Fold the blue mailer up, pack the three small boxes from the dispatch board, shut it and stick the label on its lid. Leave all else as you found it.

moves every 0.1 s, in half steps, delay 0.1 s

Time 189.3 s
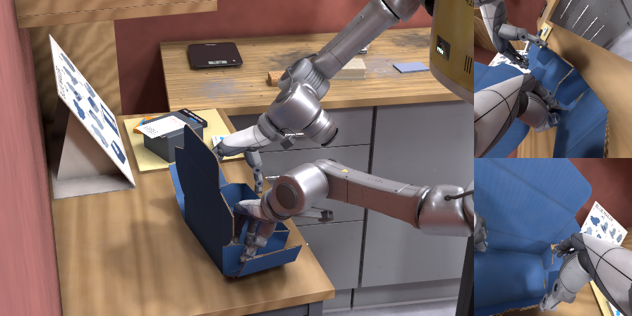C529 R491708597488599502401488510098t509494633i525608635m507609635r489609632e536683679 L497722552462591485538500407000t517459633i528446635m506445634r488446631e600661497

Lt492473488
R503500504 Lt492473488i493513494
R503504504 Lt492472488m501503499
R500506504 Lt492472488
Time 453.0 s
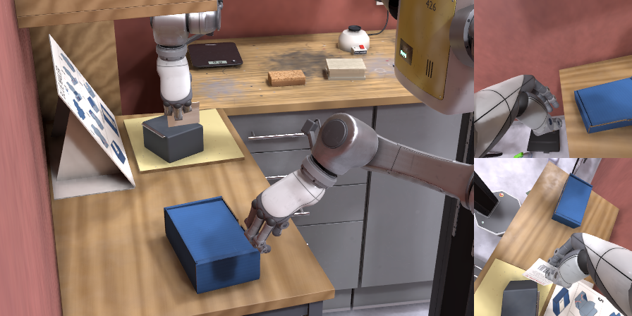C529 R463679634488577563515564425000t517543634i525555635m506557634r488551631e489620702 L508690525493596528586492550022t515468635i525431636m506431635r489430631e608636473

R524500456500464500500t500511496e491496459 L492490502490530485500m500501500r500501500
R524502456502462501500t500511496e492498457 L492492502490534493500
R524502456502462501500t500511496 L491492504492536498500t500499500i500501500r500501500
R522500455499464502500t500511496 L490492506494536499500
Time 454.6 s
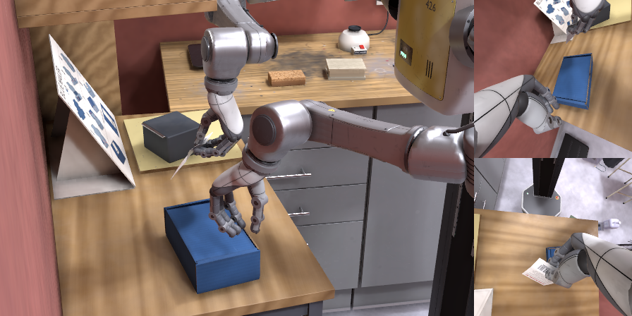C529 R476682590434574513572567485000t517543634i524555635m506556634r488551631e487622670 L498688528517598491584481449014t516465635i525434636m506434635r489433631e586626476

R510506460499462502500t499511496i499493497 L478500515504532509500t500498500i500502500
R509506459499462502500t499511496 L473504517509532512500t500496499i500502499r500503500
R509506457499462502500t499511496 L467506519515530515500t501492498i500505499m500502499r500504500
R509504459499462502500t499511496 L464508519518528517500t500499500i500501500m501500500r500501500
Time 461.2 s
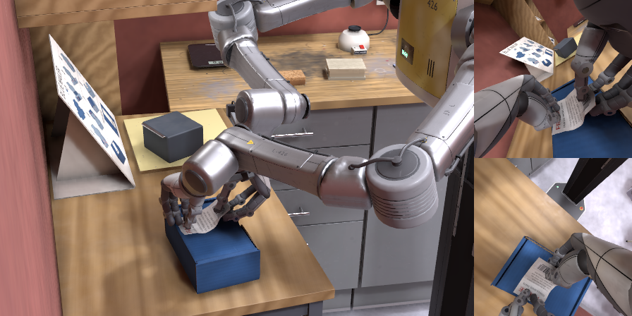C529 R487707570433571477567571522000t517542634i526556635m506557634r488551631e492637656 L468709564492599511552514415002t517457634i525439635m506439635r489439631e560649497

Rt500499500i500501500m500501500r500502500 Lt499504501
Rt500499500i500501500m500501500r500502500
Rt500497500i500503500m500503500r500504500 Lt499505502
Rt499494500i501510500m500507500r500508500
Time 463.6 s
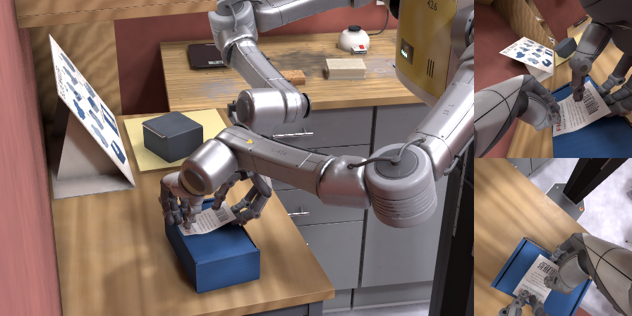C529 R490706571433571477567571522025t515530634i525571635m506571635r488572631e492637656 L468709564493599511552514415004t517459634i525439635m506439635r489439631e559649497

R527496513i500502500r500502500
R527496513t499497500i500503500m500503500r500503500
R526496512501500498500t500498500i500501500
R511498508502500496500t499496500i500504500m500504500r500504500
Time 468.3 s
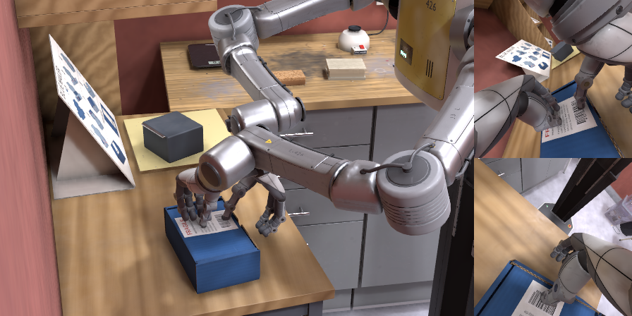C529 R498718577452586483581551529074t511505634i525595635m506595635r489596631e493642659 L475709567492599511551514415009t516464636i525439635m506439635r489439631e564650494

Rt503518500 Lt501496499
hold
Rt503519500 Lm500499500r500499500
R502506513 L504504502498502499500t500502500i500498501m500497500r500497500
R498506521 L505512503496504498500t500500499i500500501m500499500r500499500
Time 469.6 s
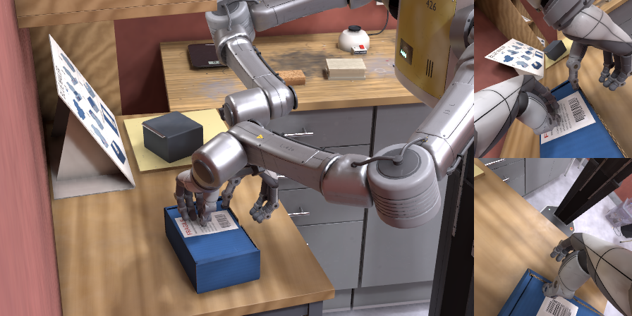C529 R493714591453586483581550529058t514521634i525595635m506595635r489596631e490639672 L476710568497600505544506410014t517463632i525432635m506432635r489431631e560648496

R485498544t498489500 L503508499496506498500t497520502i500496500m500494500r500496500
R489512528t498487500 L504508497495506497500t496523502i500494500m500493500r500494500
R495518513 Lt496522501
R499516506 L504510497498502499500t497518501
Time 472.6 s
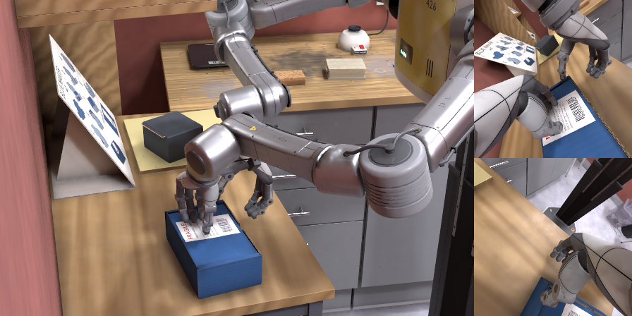C529 R492717593452586483581551529076t511503633i525595635m506595635r489596631e490641674 L477710564501600496540496409033t514475634i524426635m506425634r489424631e557645497

Rt501505501
Rt501506501 Li501498501
Rt501507501 Lm501498502
Rt501508501 Li501496501m501497502r500499500
Rt501509501 L504512497502502501500m500496502
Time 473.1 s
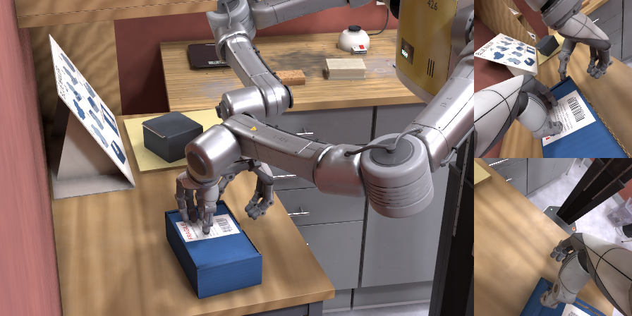C529 R492717593451586482581552529077t511502633i525595635m506595635r489596631e490641675 L477710564501600497540497409033t514475634i525426635m507426635r489424631e557645497

Rt502510501 L505512496504502502500
Rt502511501 L495512493503500499500i500495501m500496502
Rt502512501 L482512490t500501500i500495501m500495502
Rt502512501 L473512487t500502500
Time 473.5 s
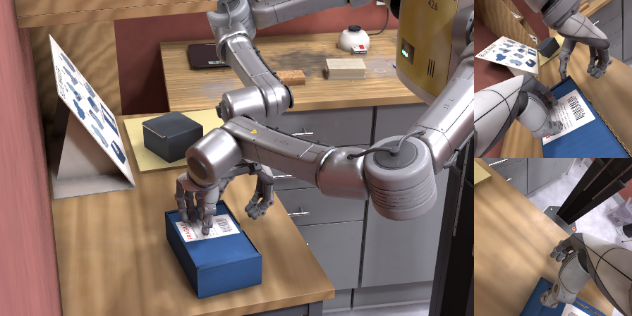C529 R492717593451586482581552529076t511503633i525595635m506595635r489596631e490641675 L475710563499600500540500408035t515474634i525422636m507424635r489423631e558646497

Rt502513501 L470512488
Rt502514501 L470512488t500502500
Rt502514501 L474512488i500499500
Rt502515501 L484512491
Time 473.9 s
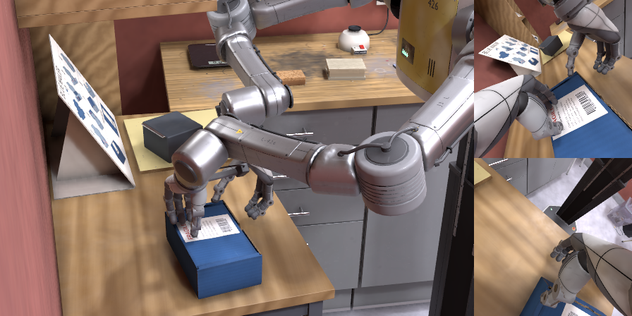C529 R492717593451585482581552528075t511503634i525595635m506595635r489596631e490641675 L470710561500600500539500408038t514476634i525420636m507423635r489423631e554645499

Lt500501501i499501500m499496502
Rt502516501 Lm499498501
Lt500495499i499505499m499501500
Rt503516501 L501514498t500493499i499506499m500502500
Rt503517500 L511514501t500495499i500504499m500501500r500499500
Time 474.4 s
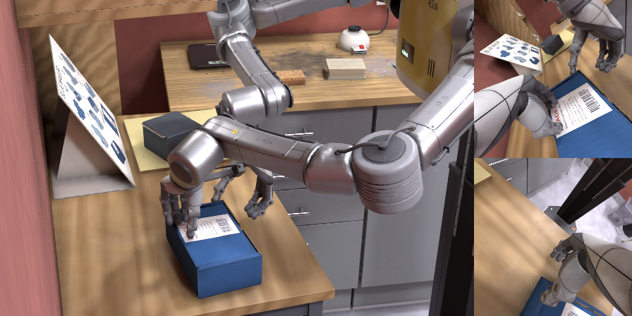C529 R492717593451585482581552528074t511504634i525595635m506595635r489596631e490641675 L469710561500600500540500408034t515473634i525423635m506423635r489423631e554645500

L524514506t500501500i500501500m500500501
L533514511t499504501i500498501m500499501
Rt503517500 L535514512t499506501i500496501m500497501e513502489
L535514512t499505501i501496501
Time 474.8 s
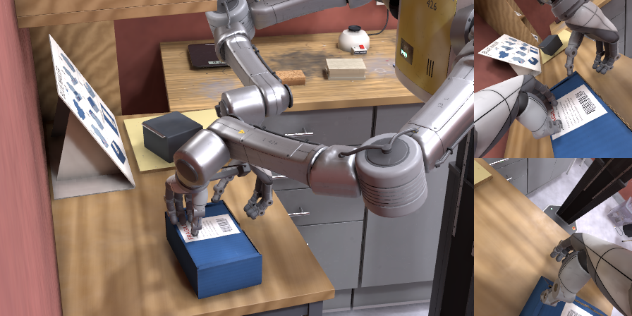C529 R492717593451585482580552528073t511505634i525595635m506595635r489596631e490641675 L473710562499600499540500408032t515473634i524425635m506425635r489422631e557645497

L534514514t499505500m501497501
L534514514t500502500i501496501m501497501
Rt503518500 L534514514m501496501r500499500
L535514512i501496500
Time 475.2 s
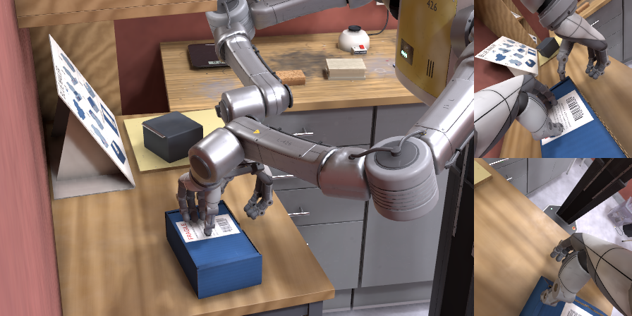C529 R492717593451585482580552528073t511505634i525595635m506595635r489596631e490641675 L479710564499600499540500408039t514478634i524423635m507422635r489422631e560646494

L535514512
L534514514t500499500
L534514514t500498500m500498501
Rt503519500 L532514513t501493499i500503500m500500501
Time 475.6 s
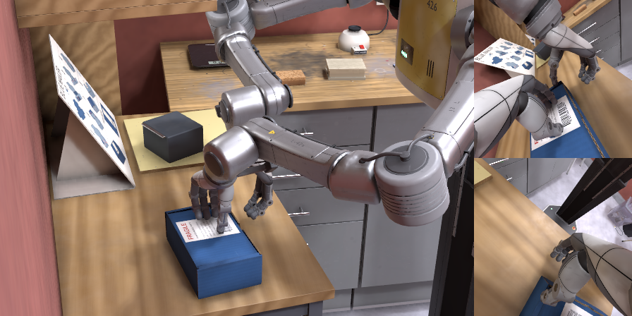C529 R492717593451585482580552528073t511505634i525595635m506595635r489596631e490641675 L485710567499600499540500408041t514478634i525420635m507421634r489421631e564646492

L528512511t501488498i499506499m500502500
L519512508t501486497i499508499m500503500
L510512503t500492498m500503500
Rt503520500 Lt499500500i500502500m500501501
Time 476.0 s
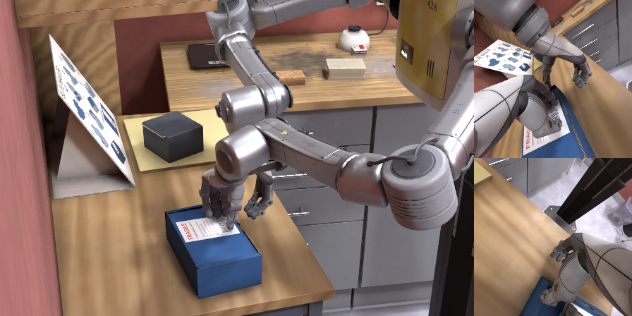C529 R492717593451585482580552528073t511505634i525595635m506595635r489596631e490641675 L489711569499600499540500408023t516464632i524426634m506424634r489421631e565647491

Lt498513503i501494502m500497502
L505508498501500498500i501493502m500496502
L504496500504500500500t498512501i501490501m501493502r500498500
L504486502510500503500t499508501i501494501m501496502r500501500
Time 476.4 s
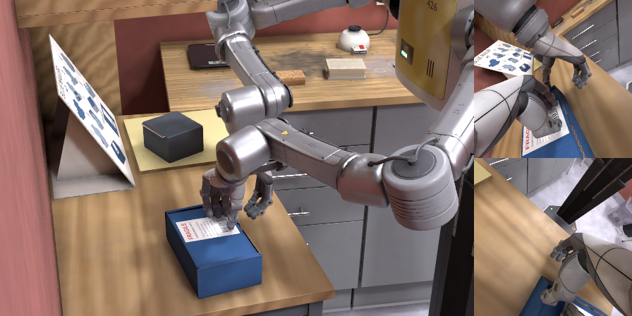C529 R492717593451585482580552528073t511506634i525595635m506595635r489596631e490641675 L490710568499600501540501408034t515473634i525422636m506423635r489421631e566647491

Rt503520500 L504480505517500507500t499506500i500497500m500496500r500498500
Rt503520500 L507484504519500508500t500502500i500501500m500499499
Rt503520500 L505500503513500505500m500500499
L502512501t500499500
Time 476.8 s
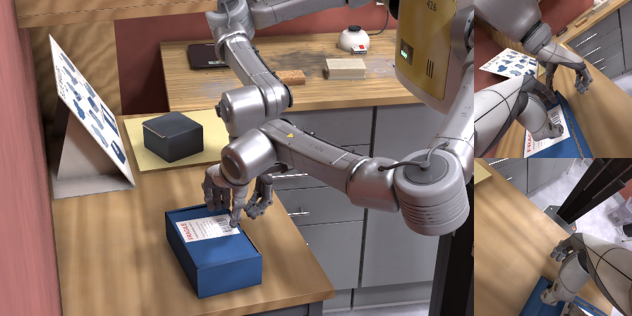C529 R492717593451585482580552528073t511506634i525595635m506595635r489596631e490641675 L490707569494599512540513409046t514480634i525418636m507418635r489419631e571649488

L501516503
L498514504
L488510498
Rt503520499 L477508492
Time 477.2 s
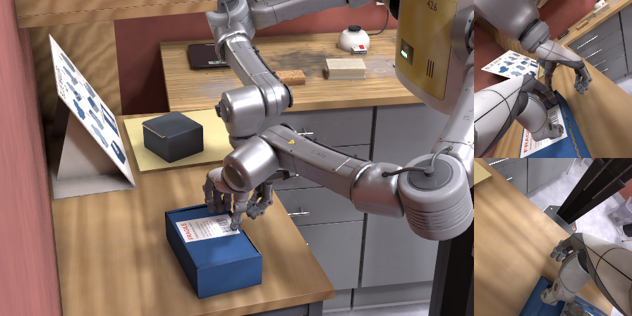C529 R492717593451585482580552528073t511506634i525595635m506595635r489596631e490641675 L490709569494599513540514409045t514480634i525419636m507419635r489419631e570649489

L471508491
L471508491
L472506489t499503501
L470506488t499505501
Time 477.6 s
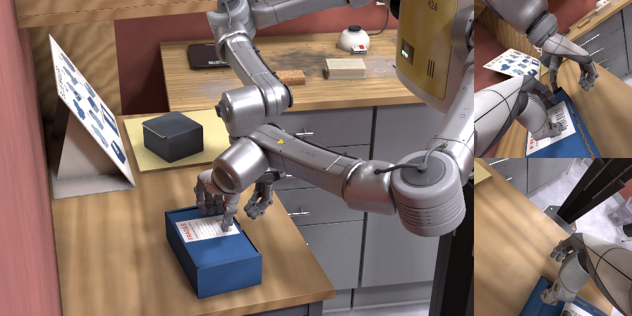C529 R492717593451585482580552528072t511506634i525595635m506595635r489596631e490641675 L484709567495599512540514409040t514476633i525419636m507419635r489419631e567649491

L470506488
Rt503521499 L472506489t499507501
L472506489e482498513
L475506491t499508501
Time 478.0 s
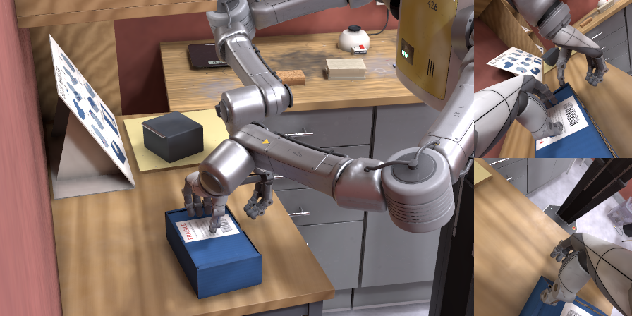C529 R492717593451585482580552528072t511507634i525595635m506595635r489596631e490641675 L478709565495599513540514409041t514476634i525419636m507419635r489419631e563648493

L485506494
Lt499508501
hold
L498508499t499508501
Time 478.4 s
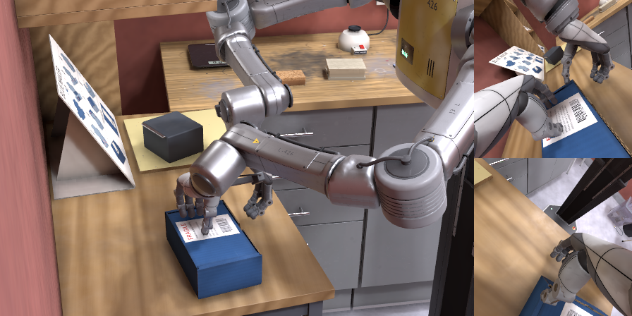C529 R492717593451585482580552528072t511507634i525595635m506595635r489596631e490641675 L476709564495599512540514409043t514478634i525419636m507419635r489419631e562648494

R502510505t503520500 L499504497t498509501r500499500
R502494505 L500486496
R503472506 L502466492t498510501i500498500m500498500r500498500
R505452512 L508446489t500502500r500498500
R507440517t501505499i500499500m500499500r500499500 L518440484t501497499i500497500m500497500r500498500
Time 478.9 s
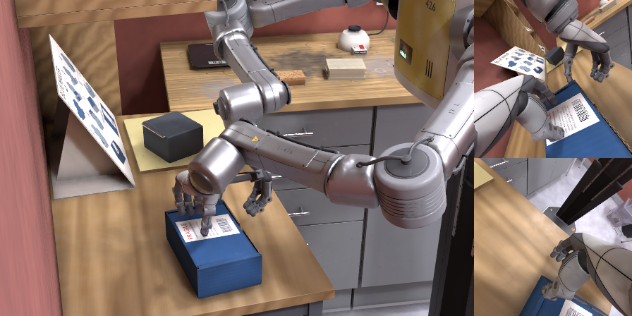C529 R491711594453586483581550529054t514525634i525595635m506595635r489596631e489637676 L476703562494599513540514409054t512487635i525417636m507417635r489417631e564645491

R506446522501506498500t497484500i500503500m500503500r500503500 L525450470496498500500t500499499i500495500m500495500r500495500
R504460527502512496500t496476500i500506500m500506500r500506500 L530466457493496496500t499504499i500492500m500492500r500492500
R502466530500512496500t496476500i500509500m500510500r500510500 L532474449492494493500t499508500i500490500m500490500r500490500
R500470534502512496500t497483499i500509500m500510500r500510500 L533478447494494494500t498510500i500490500m500490500r500489500e530466473
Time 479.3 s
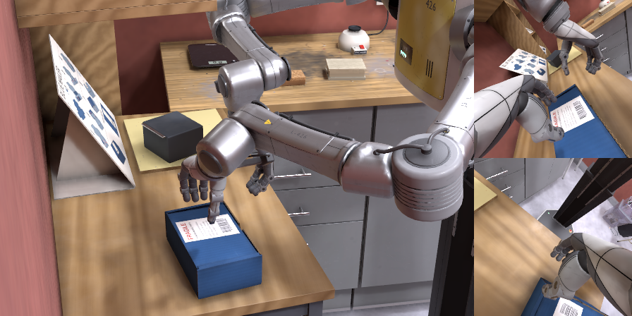C529 R493702598453587486584549525076t511507634i525600635m506599635r489600632e488632682 L481695554495599509542510410061t512488634i525410636m507410635r489410631e570638485

R502470535501512498500t498487499i500509500m500511500r500510500 L535478448493496496500t498511500i500490500m500489500r500489500
R502468533501512498500i500504500m500508500r500508500 L537476449493496496500t498511500i500489500m500489500r500489500
R504468534502512496500t499496499i500504499 L537476449491494495500t498511500i500489500m500489500r500490500
R502470535500512496500 L536476447491494495500t498510499i500491499m500490500r500490500
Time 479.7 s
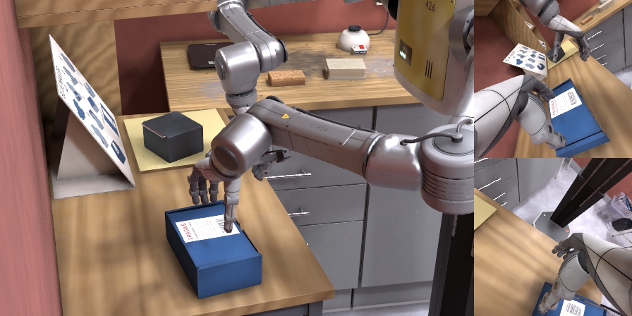C529 R493695606454588490586547518104t509491633i525609635m507612635r489613632e488628689 L489690542498600504546505411090t510502634i525396636m507396635r489395631e579630479

R502470535499512497500 L536478447493496496500i500494499r500493500
R502470535501512498500i500501500 L535478448493496496500
R502470535502512496500 L535476448492494493500
R502470533502512496500 L532476449492494493500
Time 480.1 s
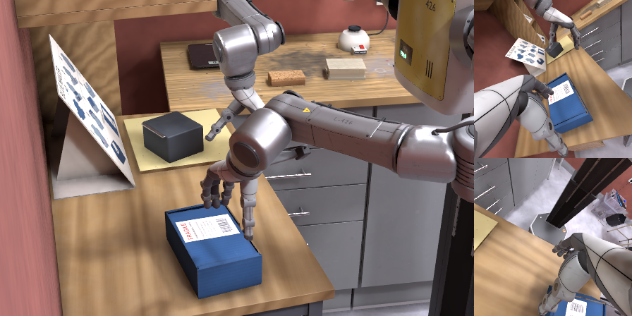C529 R493688614455589495589545509104t509490633i525613635m507613635r489613632e488623696 L497685528501600498550497413104t509510633i525387635m507388636r489387631e588624475

R501470532501512498500 L529480459493496496500
R502474530501512498500 L524486468495496497500
R501484519e502486513 L514492483
Re500494500
